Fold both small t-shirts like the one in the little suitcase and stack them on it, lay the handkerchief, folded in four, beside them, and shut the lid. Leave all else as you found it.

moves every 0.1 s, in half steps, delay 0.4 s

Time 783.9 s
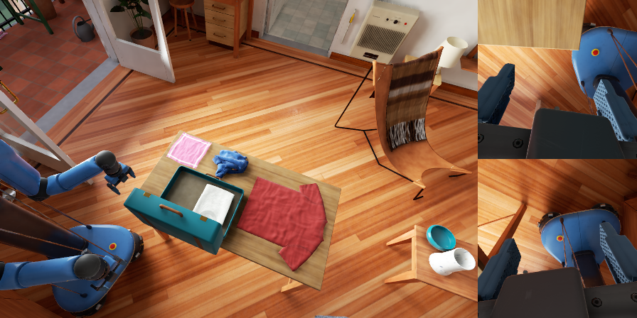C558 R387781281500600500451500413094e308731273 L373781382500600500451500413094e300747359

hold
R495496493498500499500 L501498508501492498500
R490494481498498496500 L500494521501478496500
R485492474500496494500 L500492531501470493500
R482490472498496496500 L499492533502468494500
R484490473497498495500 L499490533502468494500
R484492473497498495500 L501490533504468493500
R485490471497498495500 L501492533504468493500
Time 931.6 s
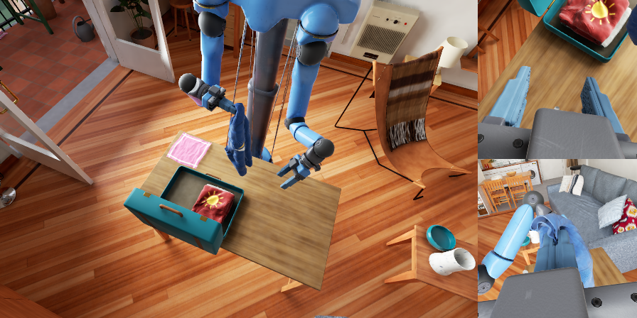C558 R505678414584507447447496415003e471737492 L555741371438574474491526596061e579738454

hold
hold
hold
hold
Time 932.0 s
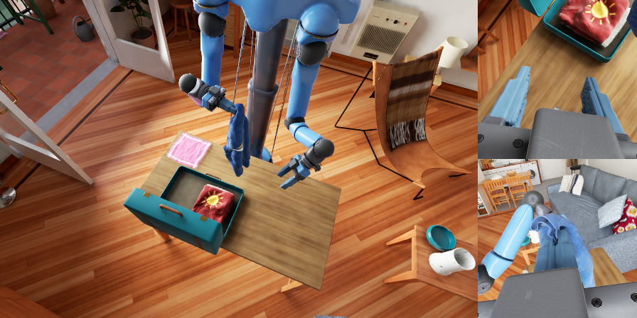C558 R506678414584507447447496415003e471737491 L555741371438574474491526596061e579738454

hold
hold
hold
hold
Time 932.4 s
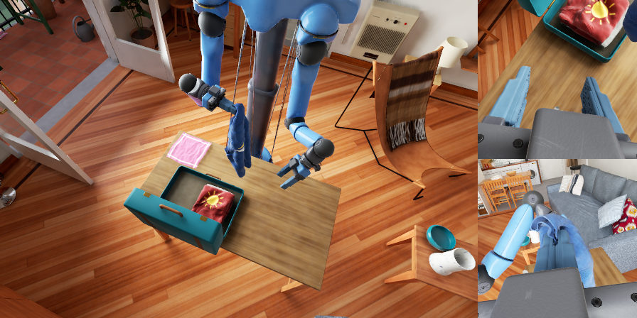C558 R506678414584507447447496415003e471737491 L555741371438574474491526596061e579738454

hold
hold
hold
hold
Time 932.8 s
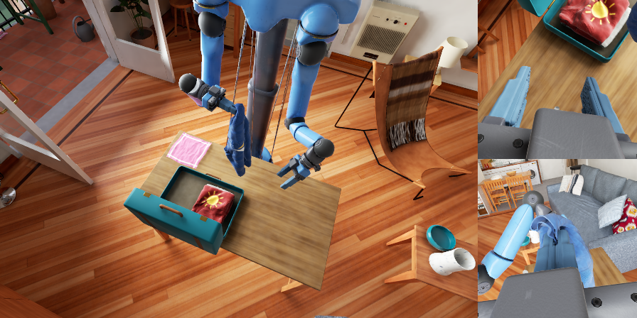C558 R506678414584507447447496415003e471737491 L555741371438574474491526596061e579738454

hold
hold
hold
hold
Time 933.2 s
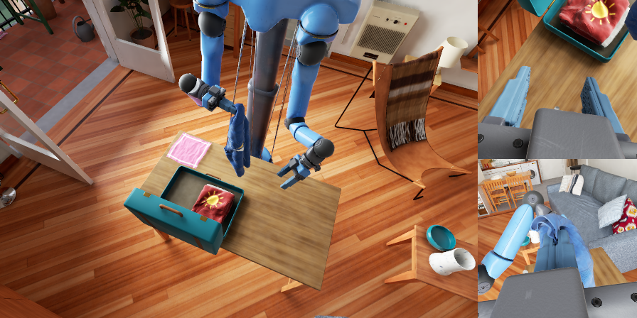C558 R506678414584507447447496415003e471737491 L555741371438574474491526596061e579738454

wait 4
B500501500
B499505500
B498511500
B497518500
B496523500
B494528500
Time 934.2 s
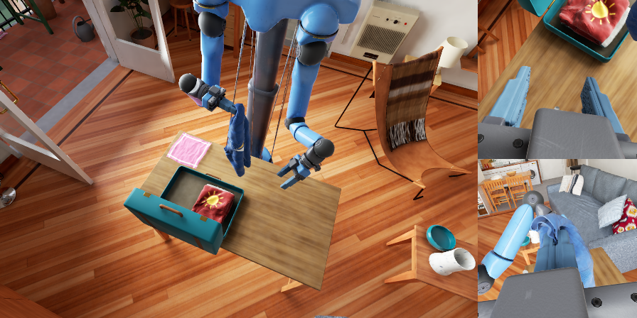C558 R506678414584507447447496415003e471737491 L555741371438574474491526596061e579738454

B493532500
B493536500
B493540500
B492543500
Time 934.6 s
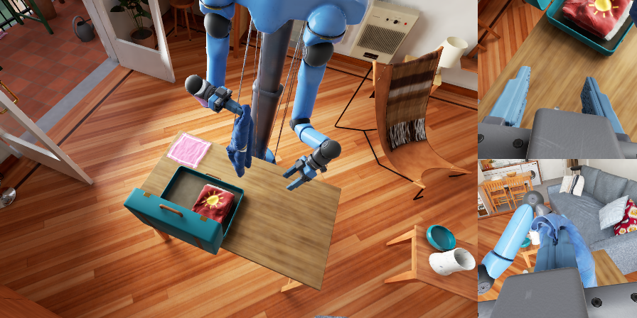C558 R514678412584507447447496415003e478737490 L563740369439574474491526596061e586738452

B492546500
B491548500
B491550500
B490550501
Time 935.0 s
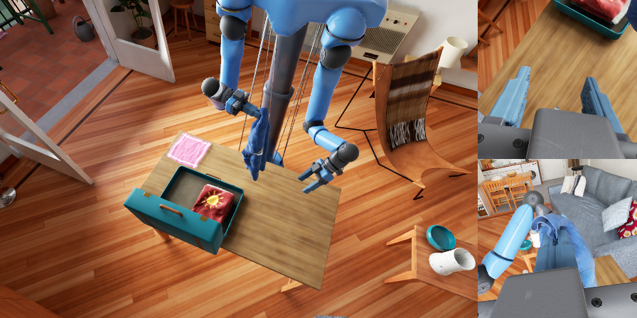C558 R531678409584507447447496415003e494737487 L581740366439574474491526596061e603738449

B490550501
B491550500
B491550500
B491548500
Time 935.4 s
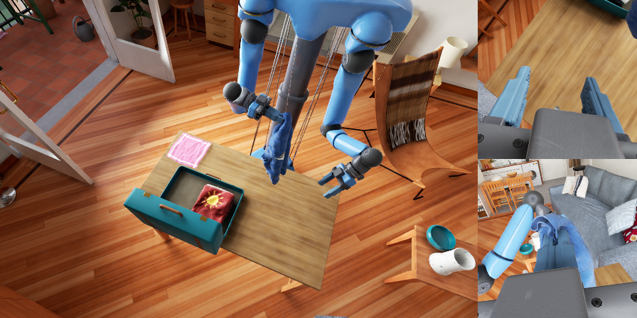C558 R553678404584507447447496415003e515737482 L603741361438574474491526596061e624738445

B491546500
B492543500
B493540500
B494536500
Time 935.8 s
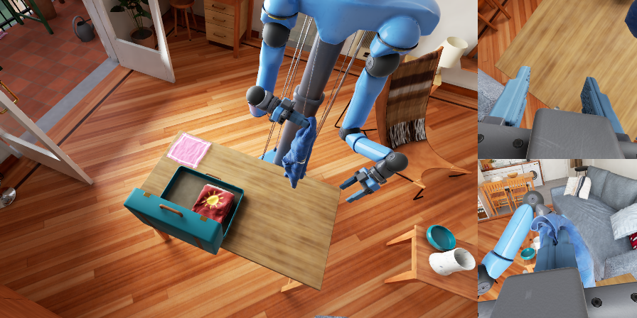C558 R575678399585507447447496415003e538737477 L625741357438574474491526596061e646738440

B494531500
B495527500
B496522500
B497517500
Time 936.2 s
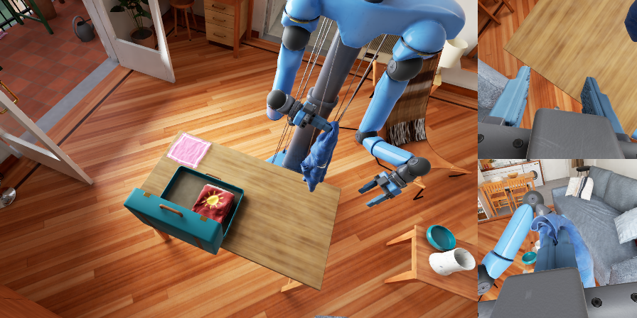C558 R595678395585507447447496415003e557737473 L645741353438574474491526596061e666738436

B497511500
B499506500
hold
hold
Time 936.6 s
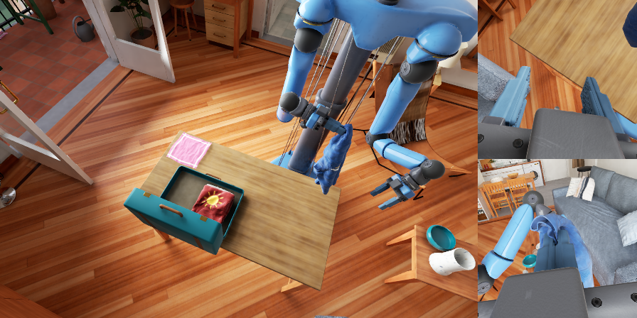C558 R606678393585507447447496415003e570737471 L656741350438574474491526596061e678738433

hold
hold
hold
hold
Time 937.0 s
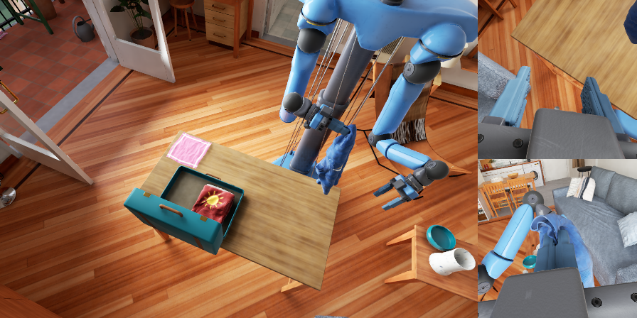C558 R608678392585507447447496415003e573737470 L658741350438574474491526596061e682738433

hold
hold
hold
hold
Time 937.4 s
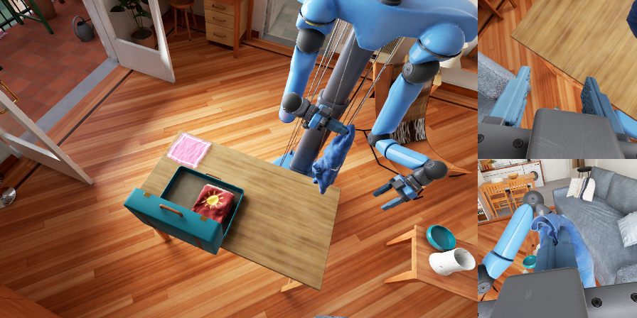C558 R608678392585507447447496415003e573737470 L657741350439574474491526596061e681738433

hold
hold
hold
hold
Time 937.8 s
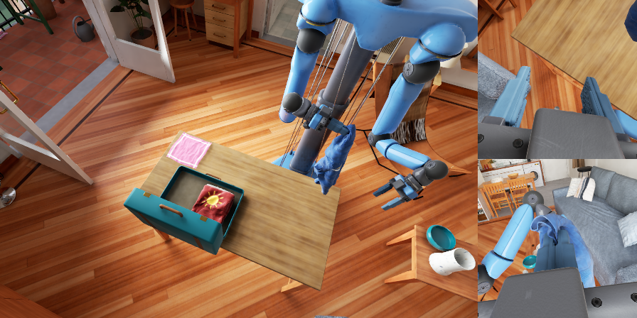C558 R608678392585507447447496415003e573737470 L658741350438574474491526596061e682738433

hold
hold
hold
hold
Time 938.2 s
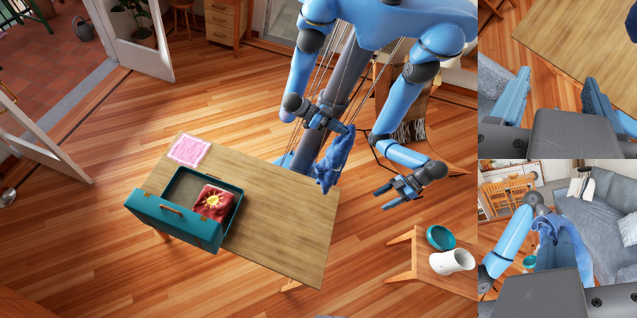C558 R608678392585507447447496415003e573737470 L658741350438574474491526596061e682738433

hold
hold
hold
hold
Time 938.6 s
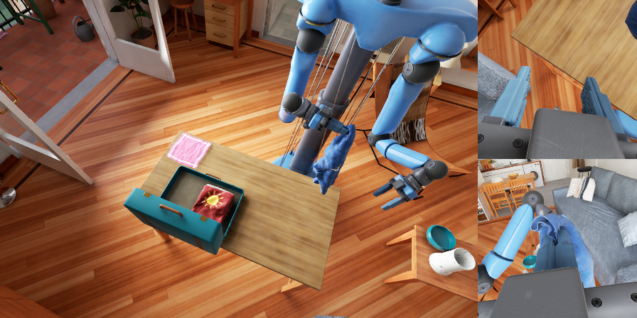C558 R608678392585507447447496415003e573737470 L658741350438574474491526596061e682738433

hold
hold
hold
hold
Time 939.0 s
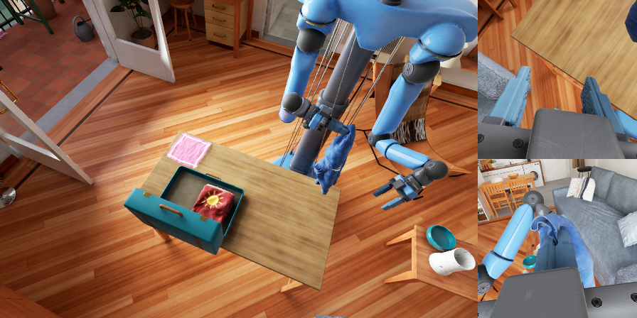C558 R608678392585507447447496415003e573737470 L658741350438574474491526596061e682738433

hold
hold
hold
hold
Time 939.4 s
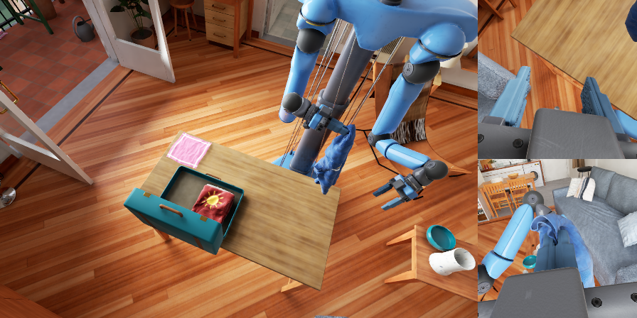C558 R608678392585507447447496415003e573737470 L658741350438574474491526596061e682738433

R479500485500514500500 L491508508502498501500
R460500469500526500500 L482516519503496503500
R453498466500530500500 L478520523505496504500
R453498466500532500500 L478518520502496504500
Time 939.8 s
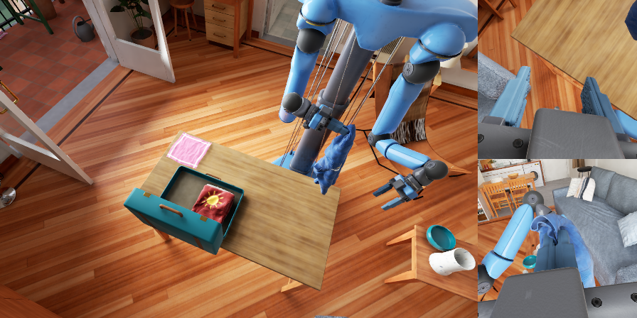C558 R608678392585507447447496415003e573737470 L658741350438574474491526596061e682738433

R452498464498532499500 L478518520502496504500
R452500464498530499500 L480520520505494504500
R453500466500530500500 L480520520505494504500
R453500466500532500500 L480520520503496503500
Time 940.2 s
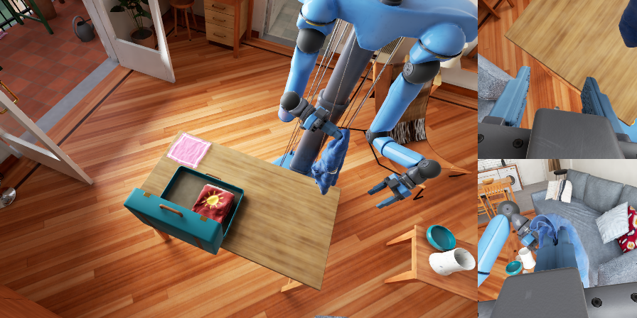C558 R600678386573507433433496426003e573737471 L654744354438574474488524596061e680739438

R453500466500532500500 L480520520502496504500
R452500467500530500500 L478518520503496505500
R452498467500530500500 L478518520505496504500
R452498467500532500500 L480520520503496503500
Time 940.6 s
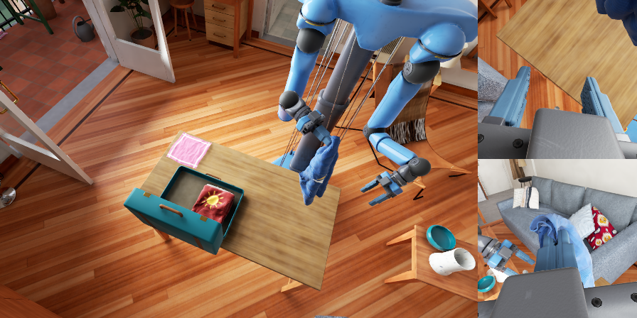C558 R589678378556507417417496444003e573737472 L649749358437573473483521596061e679739445

R452500467500532500500 L480520520502496504500
R451500469498530499500 L480520520503496505500
R451498469498530499500 L479518522505496504500
R452498470500532500500 L478518520503496503500
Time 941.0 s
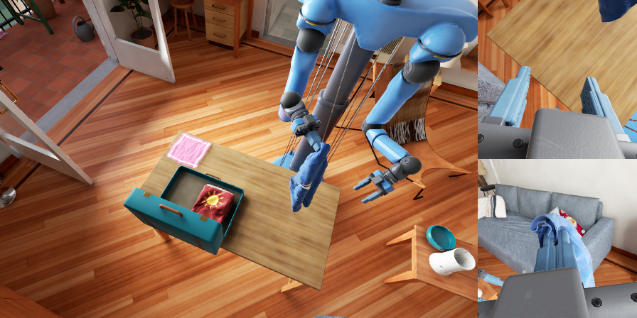C558 R578678371535507407407496464003e573737472 L644753362435571473480518596061e679739452

R452500470500532500500 L479520519503494503500
R455500473500528500500 L482518519503496503500
R472500484500518500500 L490510512503498503500
hold
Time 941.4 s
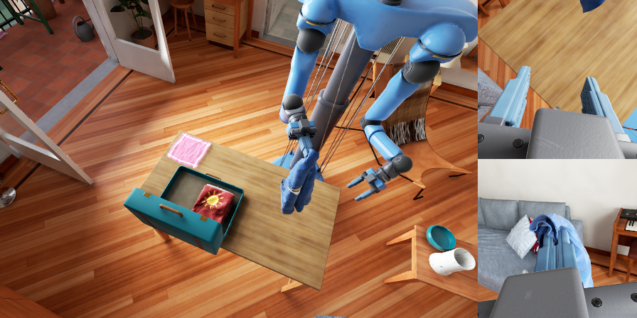C558 R567678363513507401401497487003e573737470 L640757367434570473476515596061e679739459

L500500500
hold
hold
hold
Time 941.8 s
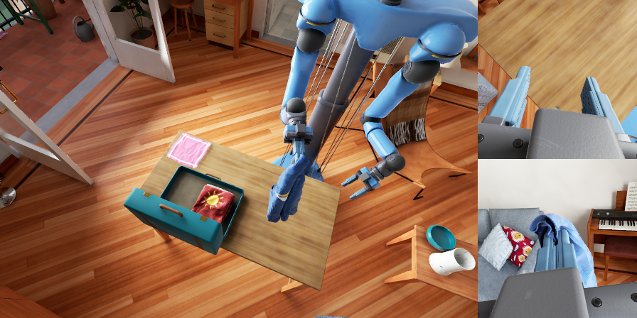C558 R559678359496507400400497504003e573736466 L636761370434570472473512596061e680738464

hold
hold
hold
hold
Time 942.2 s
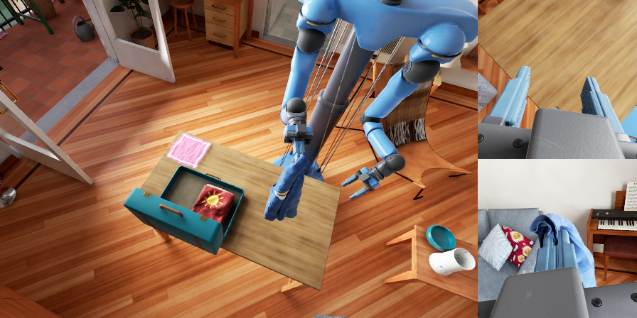C558 R559678359496507400400497504003e573736466 L636761370434570472473512596061e680738464

hold
hold
hold
hold
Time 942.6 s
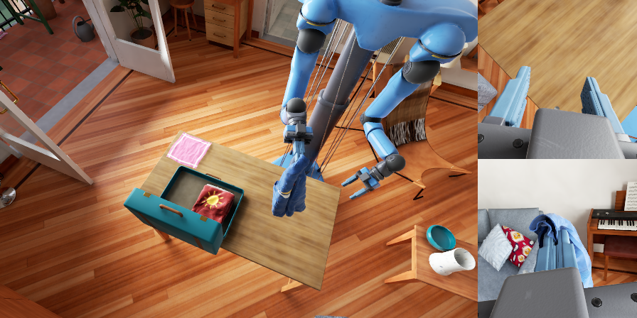C558 R559678359496507400400497504003e573736466 L636761370434570472473512596061e680738464

hold
hold
hold
hold
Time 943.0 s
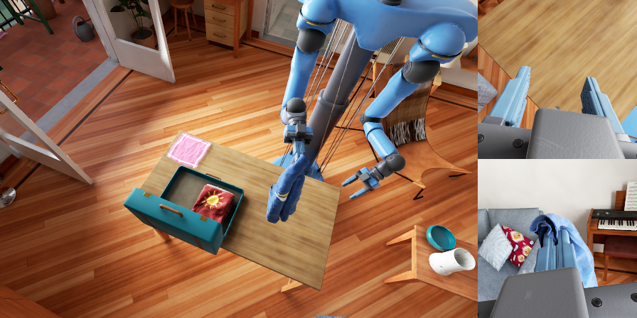C558 R559678359496507400400497504003e573736466 L636761370434570472473512596061e680738464

hold
hold
hold
hold
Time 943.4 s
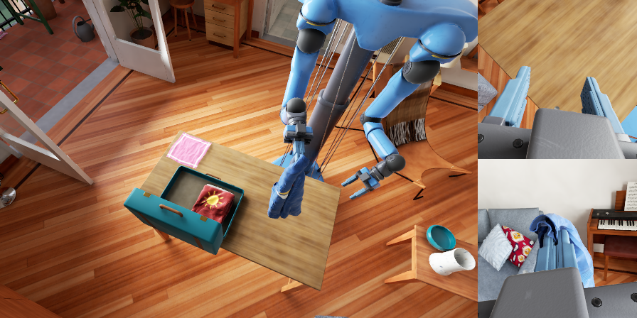C558 R559678359496507400400497504003e573736466 L636761370434570472473512596061e680738464

hold
hold
hold
hold
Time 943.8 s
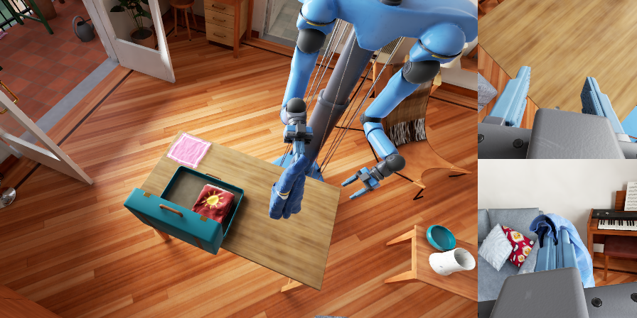C558 R559678359496507400400497504003e573736466 L636761370434570472473512596061e680738464

hold
hold
hold
hold
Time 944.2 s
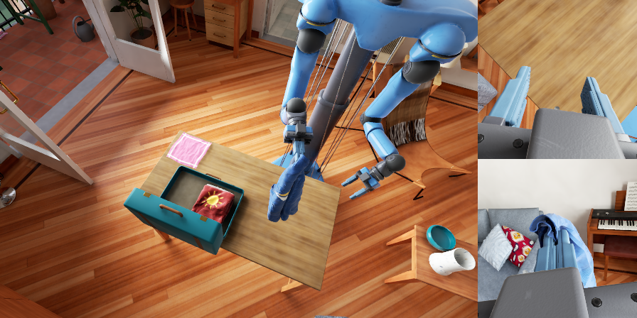C558 R559678359496507400400497504003e573736466 L636761370434570472473512596061e680738464

hold
hold
hold
hold
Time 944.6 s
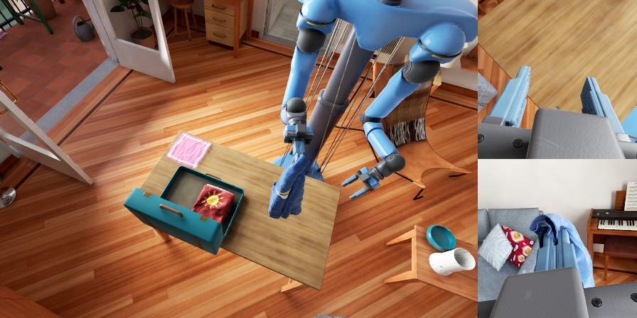C558 R559678359496507400400497504003e573736466 L636761370434570472473512596061e680738464

hold
hold
hold
hold
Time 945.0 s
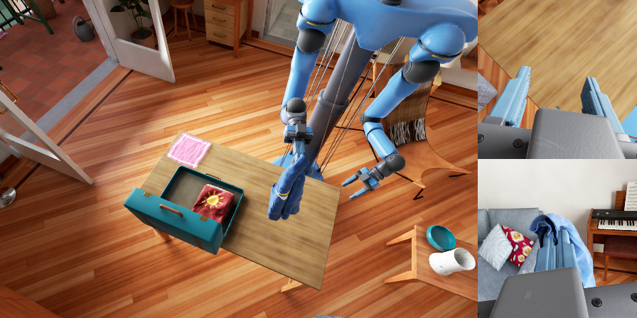C558 R559678359496507400400497504003e573736466 L636761370434570472473512596061e680738464

hold
hold
hold
hold
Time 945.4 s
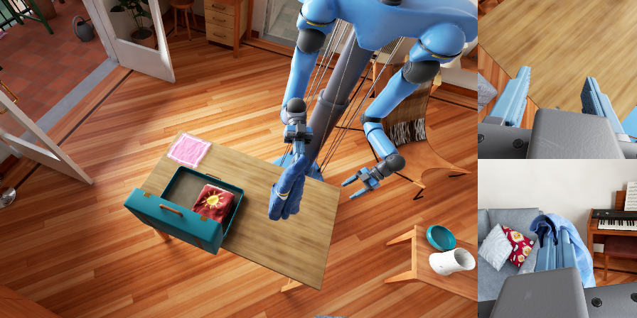C558 R559678359496507400400497504003e573736466 L636761370434570472473512596061e680738464

hold
hold
hold
hold
hold
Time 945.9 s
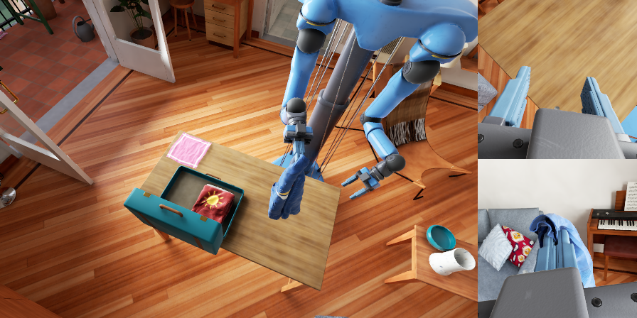C558 R559678359496507400400497504003e573736466 L636761370434570472473512596061e680738464

R503498500500492500500 L493504499517484511500
R507498501500482500500 L486508498534470521500
R506500502500480500500 L484510497540466524500
R506500500501480498500 L484510497540466524500
R507498501500480497500 L484508497540468524500
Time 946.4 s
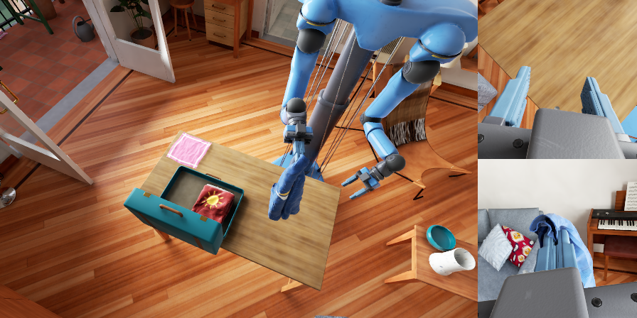C558 R559678359497507400400497503003e573736466 L636761370433569473471510595061e680738464

R507498501498480499500 L485508496543468523503
R507500501500480500500 L485508496543468523500
R509500502500478500500 L486510498544470522500
R507498504500478500500 L486510498544470522500
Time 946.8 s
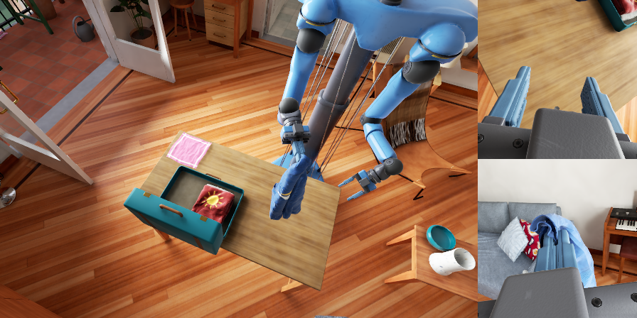C558 R561678359512507401401497488003e571736465 L633763369428565475449475582061e680738463

R506498502501480498500 L484508497544470522500
R506500502501480498500 L484508497546472520500
R507500504500480500500 L485508496547472519500
R507498504500480500500 L485508496549472520500
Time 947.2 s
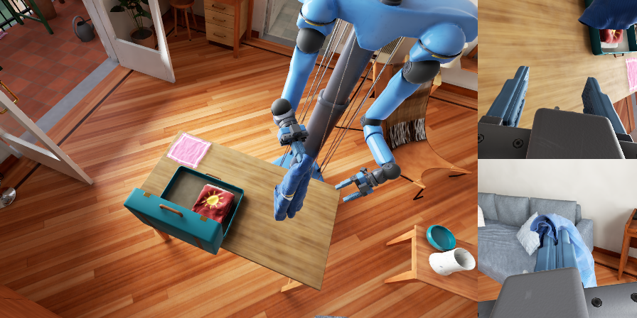C558 R562678359528507404404498472003e568735463 L629765369423560479440441554064e680738461

R506498502501480498500 L486510498549474520500
R509500502501478498500 L486510498547476519500
R507500504498478499500 L485508496548476517503
R505498504498480499500 L485508496550476518500
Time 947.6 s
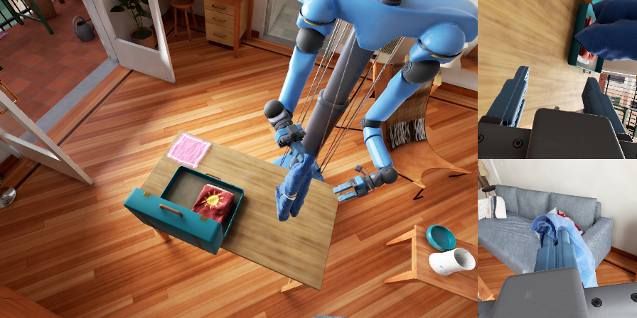C558 R564678360542507410409498458003e564733461 L626767368418555482443419515064e680739458

R507500504501480498500 L486508498550476518500
R507500504501480498500 L486508498551478517500
R506498505500482500500 L487510497552478515503
R503498503500488500500 L487510497552480515500
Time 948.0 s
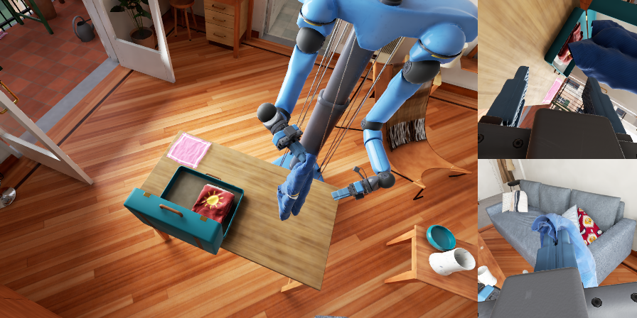C558 R565678360556507418417499444003e561732457 L622769367414549485456415472064e679739456

L484508497552480515500
R502500501 L484508497551482514500
R502500501 L486508498552482515500
L487508497554482514500
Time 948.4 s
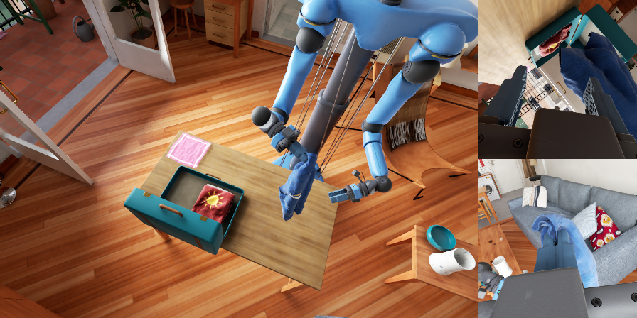C558 R567678361567507426426500433003e558730454 L619772366411543489474429434068e679739453

L487508497555484512503
L487508497555486512500
L487510497551486511500
L491506498530492507500
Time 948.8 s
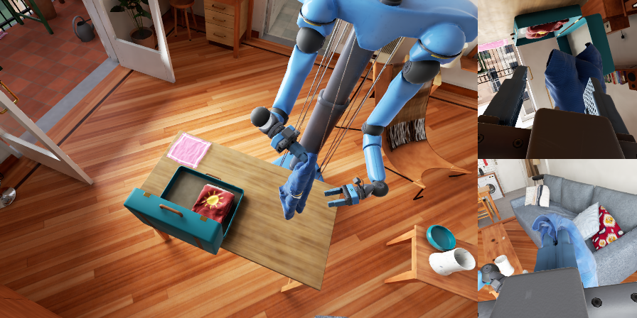C558 R567678361568507427426500432003e557729454 L616774366407537492492461408068e679739449

hold
hold
hold
hold
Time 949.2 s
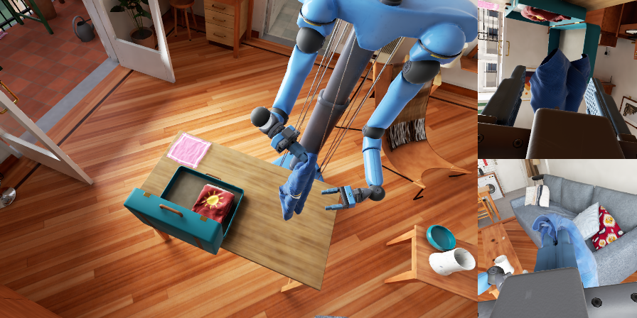C558 R567678361568507427426500432003e557729454 L613776365405531495505498400071e678739445

hold
hold
hold
hold
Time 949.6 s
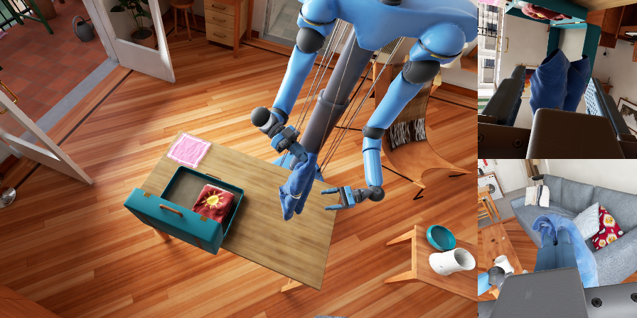C558 R567678361568507427426500432003e557729454 L613776365405530496505500400071e678739444

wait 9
L477502502500504500497
L455504501502508501494
L446506499500510503500
L447506497500510503492
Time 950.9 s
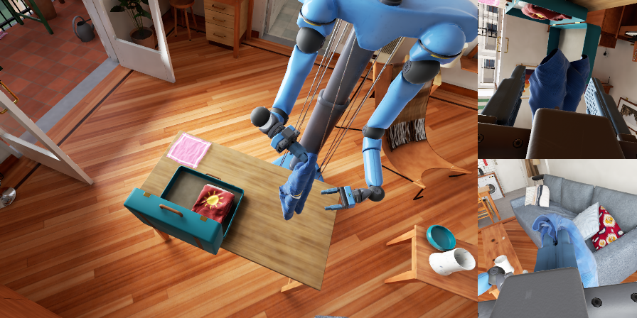C558 R567678361568507427426500432003e557729454 L613776365405530496505500400071e678739445

L449506499500510503500
L450506500500510503500
L456506499
L462506499499502502500
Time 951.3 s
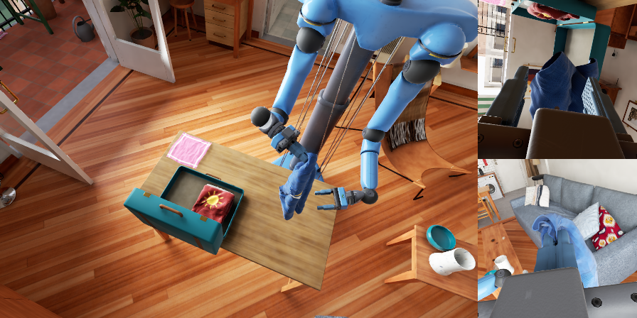C558 R567678361568507427426500432003e557729454 L603777365404529502498500400062e677739440

L463506500
L463506500500500500496
L463508500
L466506500
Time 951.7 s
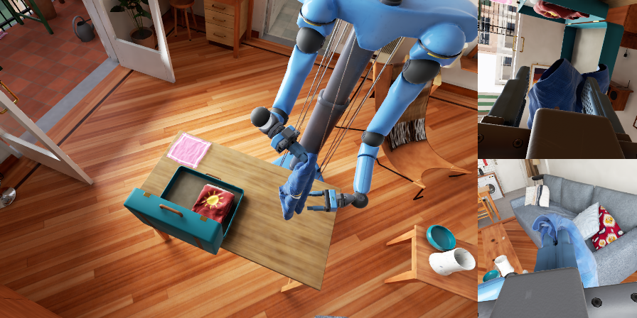C558 R567678361568507427426500432003e557729454 L592779365404528507493500400062e674738433

L479504500
hold
hold
L503498500
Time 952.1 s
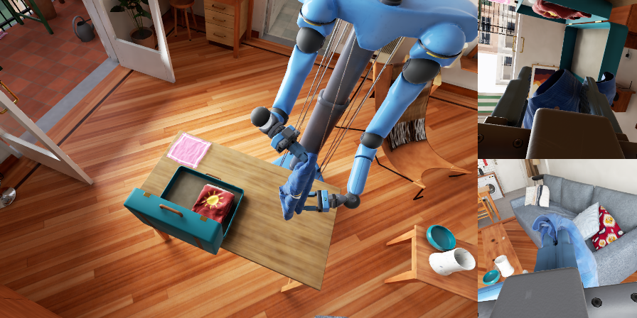C558 R567678361568507427426500432003e557729454 L584780365404527507492500400058e671737430

hold
hold
hold
hold
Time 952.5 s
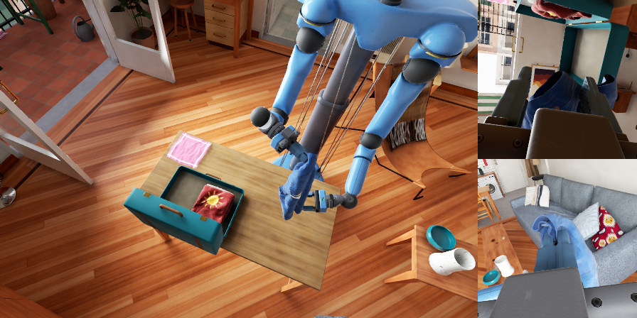C558 R567678361568507427426500432003e557729454 L582781365404527507492500400058e670737429

hold
hold
L493504502
L486508501
L482510500
